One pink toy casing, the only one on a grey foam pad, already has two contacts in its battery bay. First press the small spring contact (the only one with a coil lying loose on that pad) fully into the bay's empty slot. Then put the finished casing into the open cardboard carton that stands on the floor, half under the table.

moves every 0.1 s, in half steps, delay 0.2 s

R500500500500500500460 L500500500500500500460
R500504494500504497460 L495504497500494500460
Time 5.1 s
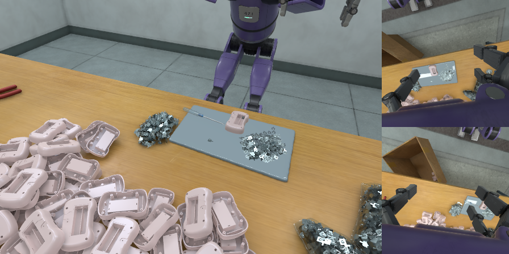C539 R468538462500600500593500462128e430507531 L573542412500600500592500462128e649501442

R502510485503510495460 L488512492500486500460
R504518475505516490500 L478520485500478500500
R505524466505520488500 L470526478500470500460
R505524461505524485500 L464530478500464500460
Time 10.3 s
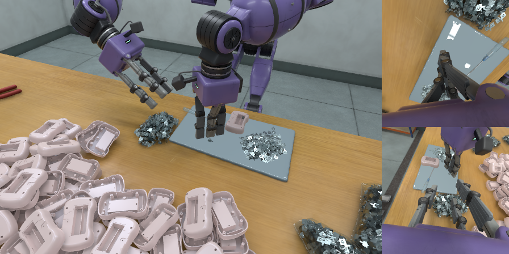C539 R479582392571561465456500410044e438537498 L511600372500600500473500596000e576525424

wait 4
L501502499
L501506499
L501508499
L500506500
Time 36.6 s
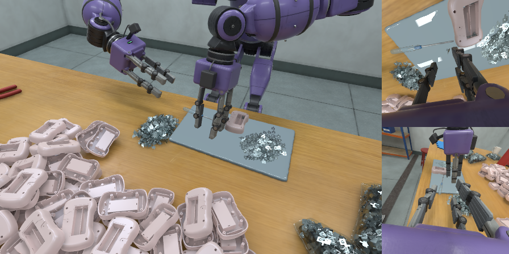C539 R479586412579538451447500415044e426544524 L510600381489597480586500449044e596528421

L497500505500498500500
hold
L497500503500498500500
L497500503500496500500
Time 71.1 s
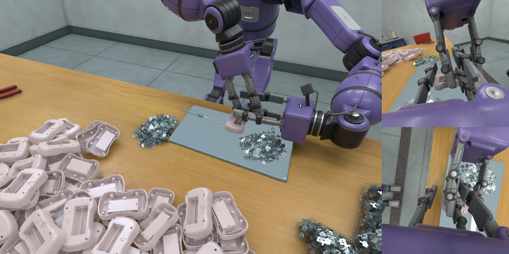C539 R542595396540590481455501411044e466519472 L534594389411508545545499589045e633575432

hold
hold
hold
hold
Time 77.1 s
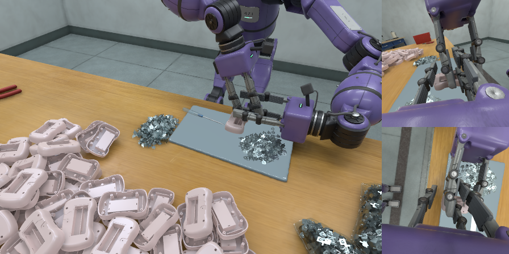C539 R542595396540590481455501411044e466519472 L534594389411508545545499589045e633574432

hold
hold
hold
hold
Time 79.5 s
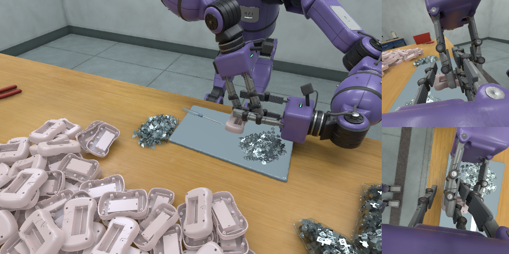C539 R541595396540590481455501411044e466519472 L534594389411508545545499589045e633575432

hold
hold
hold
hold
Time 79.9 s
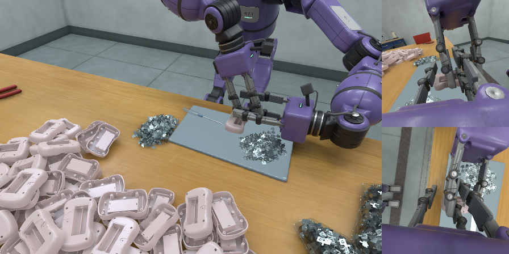C539 R541595396540590481455501411044e466519472 L534594389411508545545499589045e633575432

hold
hold
hold
hold
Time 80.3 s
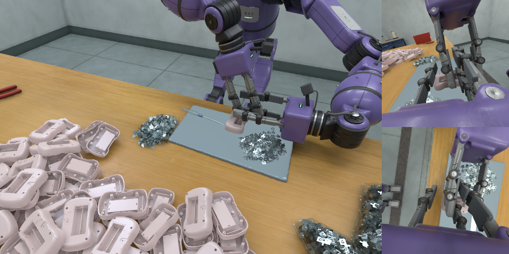C539 R541595396540590481455501411044e466519472 L534594389411508545545499589045e633575432

hold
hold
hold
hold
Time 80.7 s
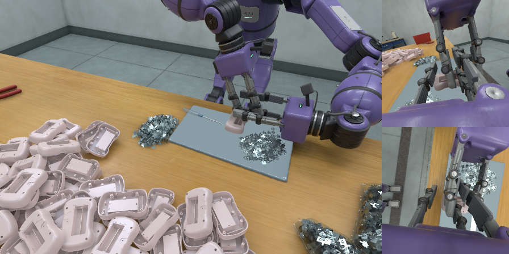C539 R541595396540590481455501411044e466519472 L534594389411508545545499589045e633575432

hold
hold
hold
hold
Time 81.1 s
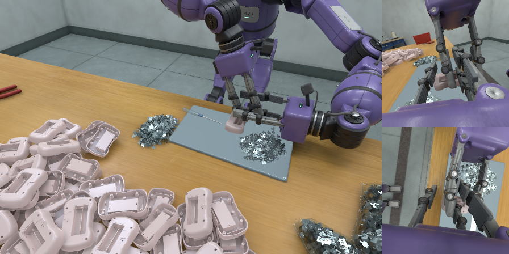C539 R541595396540590481455501411044e466519472 L534594389411508545545499589045e633575432

hold
hold
hold
hold
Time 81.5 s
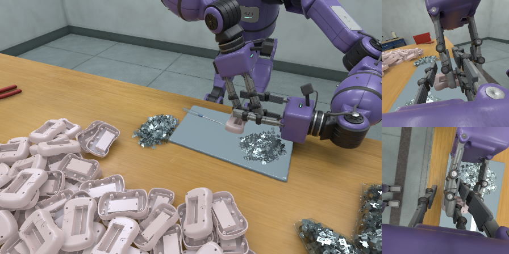C539 R541595396540590481455501411044e466519472 L534594389411508545545499589045e633575432

hold
hold
hold
hold
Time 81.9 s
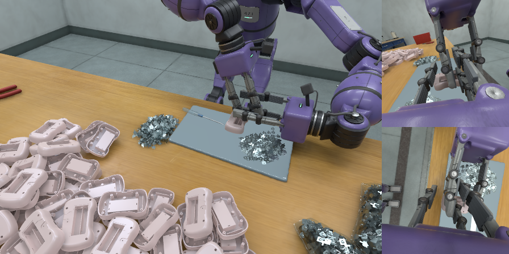C539 R541595396540590481455501411044e466519472 L534594389411508545545499589045e633575432

hold
hold
hold
hold
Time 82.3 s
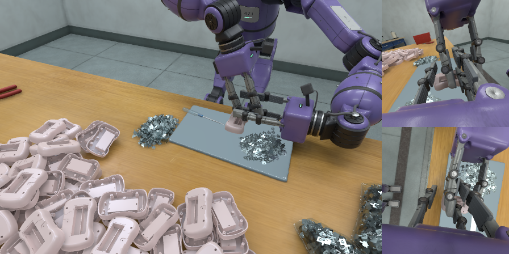C539 R541595396540590481455501411044e466519472 L534594389411508545545499589045e633575432

hold
L499504496
R504502502
L499506496
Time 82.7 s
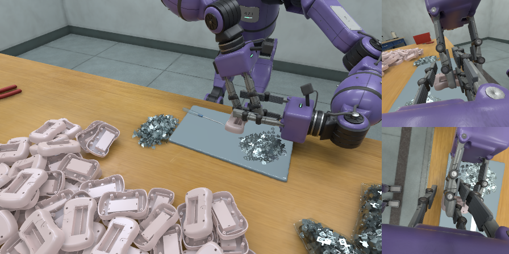C539 R541595396540590481455501411044e466519472 L534594389411508545545499589045e633575432

R503504503
hold
R503504503
R503504503504500499500
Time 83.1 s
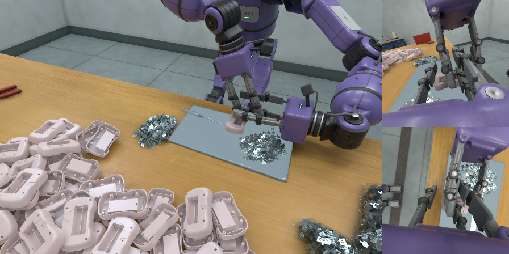C539 R541596396540590481455501411044e466520472 L534594389411508545545499589045e633575432

R503504503
hold
R503502503501500499500
hold
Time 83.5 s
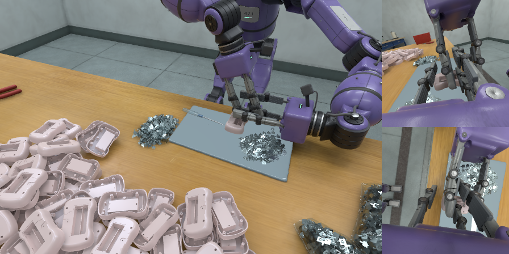C539 R541596396540590482455502411044e466520472 L534594389411508545545499589045e633575432

hold
R503504503503500500500
R503504503504500504500
R503504503504500504500
R503502503504500504500
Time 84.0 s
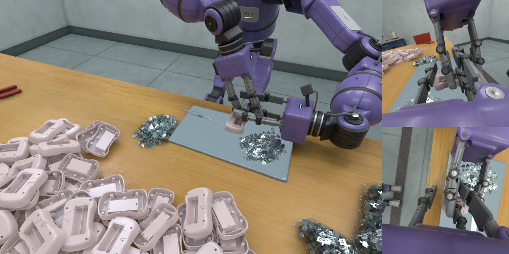C539 R541596396540590482456502410044e466520471 L534594389411508545545499589045e633575432

R503502503504502504500
R503502503504502504500
R503502503
hold
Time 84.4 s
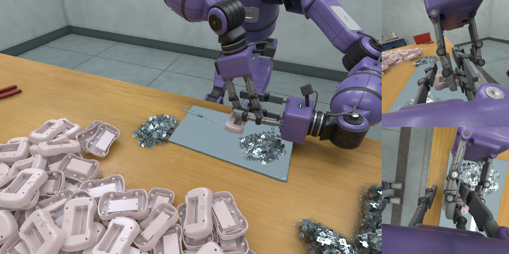C539 R541597396536592484456501410044e469519470 L534594389411508545545499589045e633575432

R503502503503500500500
hold
hold
hold
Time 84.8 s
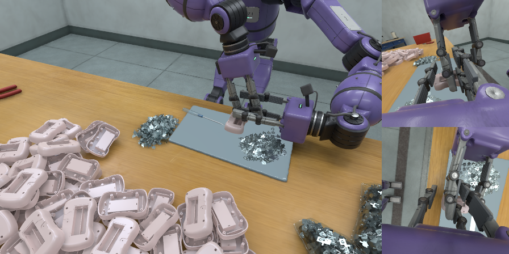C539 R542597396534593484456501410044e470519470 L534594389411508545545499589045e633575432

hold
hold
hold
hold
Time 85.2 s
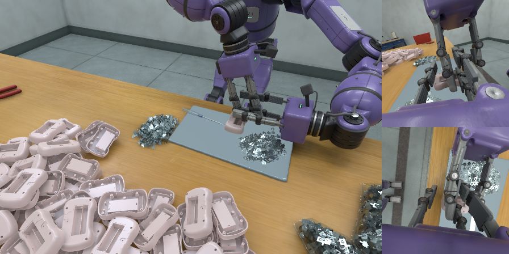C539 R542597396534593484456501410044e470519470 L534594389411508545545499589045e633575432

hold
hold
hold
hold
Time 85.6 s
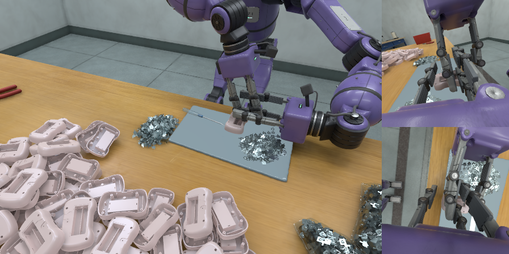C539 R542597396534593484456501410044e470519470 L534594389411508545545499589045e633575432

hold
hold
hold
hold
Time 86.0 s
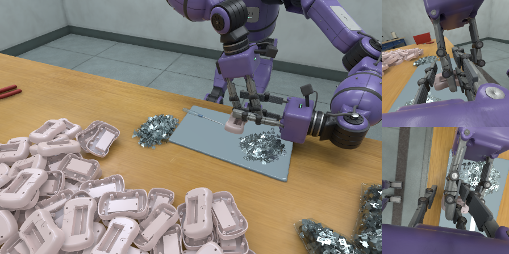C539 R542597396534593484456501410044e470519470 L534594389411508545545499589045e633575432

hold
hold
hold
hold
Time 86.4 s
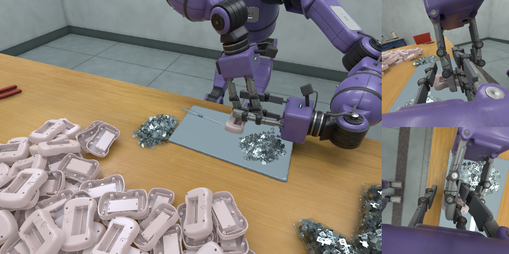C539 R542597396534593484456501410044e470519470 L534594389411508545545499589045e633575432

hold
hold
hold
hold
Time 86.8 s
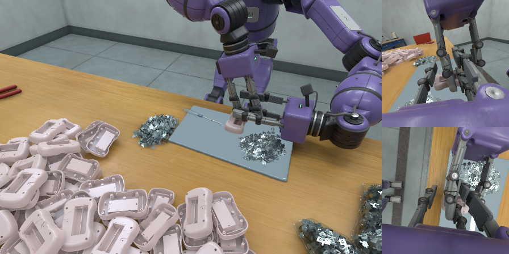C539 R542597396534593484456501410044e470519470 L534594389411508545545499589045e633575432

hold
hold
hold
hold
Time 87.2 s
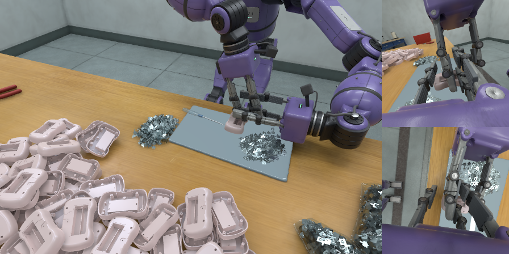C539 R542597396534593484456501410044e470519470 L534594389411508545545499589045e633575432

R501502504
hold
R501504504
hold
R501506504
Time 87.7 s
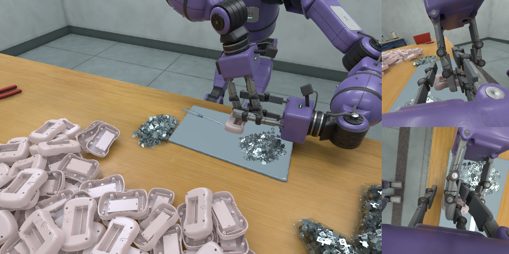C539 R542597396534593484456501410044e470519470 L534594389411508545545499589045e633575432

hold
hold
R501508504
hold
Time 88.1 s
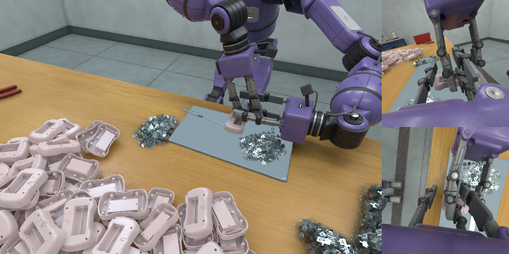C539 R542597396534593484456501410044e470519470 L534594389411508545545499589045e633575432

hold
hold
hold
hold
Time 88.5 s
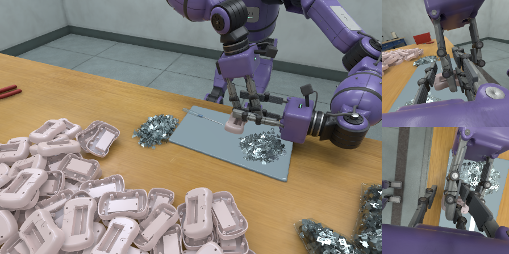C539 R542597396534593484456501410044e470519470 L534594389411508545545500589045e633575432

hold
hold
hold
hold
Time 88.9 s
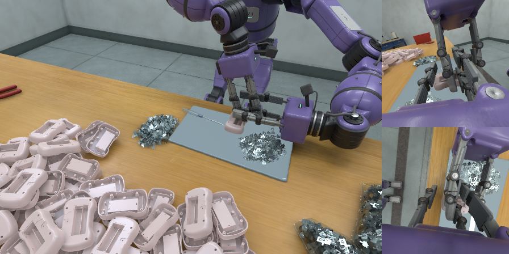C539 R542597396534593484456501410044e470519470 L534594389411508545545499589045e633575432

hold
hold
hold
hold
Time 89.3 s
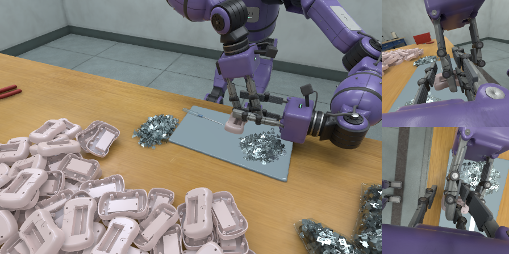C539 R542597396534593484456501410044e470519470 L534594389411508545545499589045e633575432

hold
hold
hold
hold
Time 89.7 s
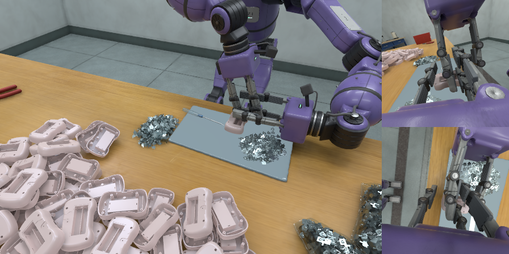C539 R542597396534593484456501410044e470519470 L534594389411508545545499589045e633575432

hold
hold
hold
hold
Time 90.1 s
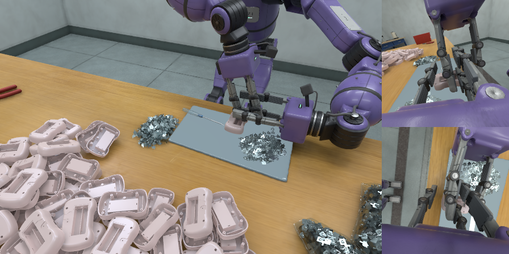C539 R542597396534593484456501410044e470519470 L534594389411508545545500589045e633575432

hold
hold
hold
hold
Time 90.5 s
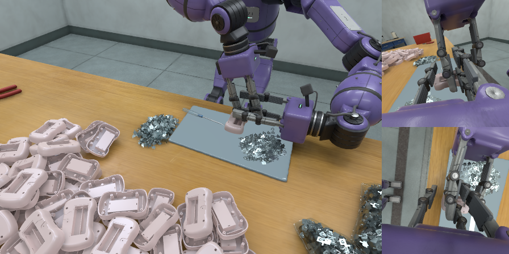C539 R542597396534593484456501410044e470519470 L534594389411508545545500589045e633575432

hold
hold
hold
hold
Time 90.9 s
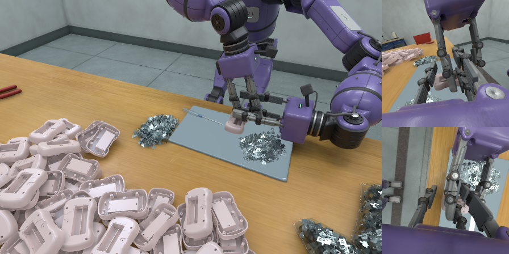C539 R542597396534593484456501410044e470519470 L534594389411508545545500589045e633575432

hold
hold
hold
hold
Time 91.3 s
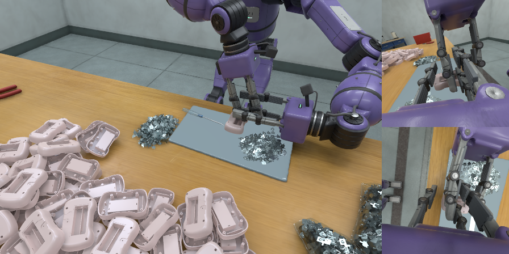C539 R542597396534593484456501410044e470519470 L534594389411508545545500589045e633575432

hold
R501504504
R501502504
R501500504
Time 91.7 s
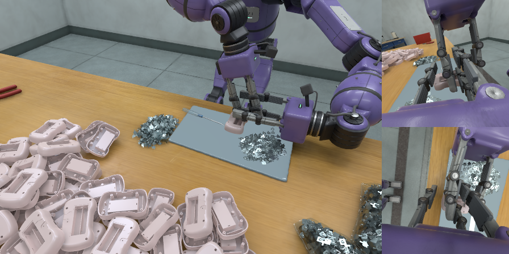C539 R542597396534593484456501410044e470519470 L534594389411508545545500589045e633575432

hold
R500500503
hold
hold
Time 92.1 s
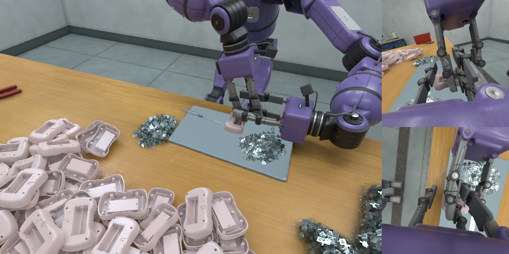C539 R542597396534593484456501410044e470519470 L534594389411508545545499589045e633575432

R500500506
hold
hold
L502504496
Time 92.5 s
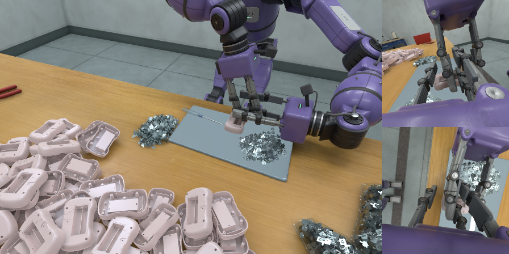C539 R541597396534593484456501410044e469519470 L534594389411508545545499589045e633575432

hold
hold
hold
hold
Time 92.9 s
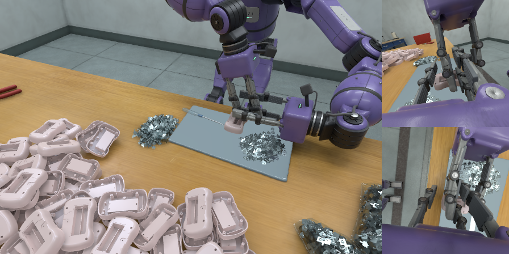C539 R541597396534593484456501410044e469519470 L534594389411507545545499589045e633575432

hold
hold
hold
hold
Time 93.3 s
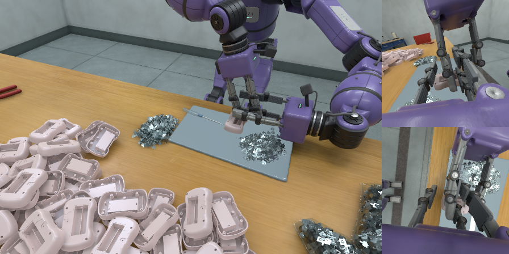C539 R541597396534593484456501410044e469519470 L534594389411507545545499589045e633575432

hold
hold
R503500503
R504500502 L499504496
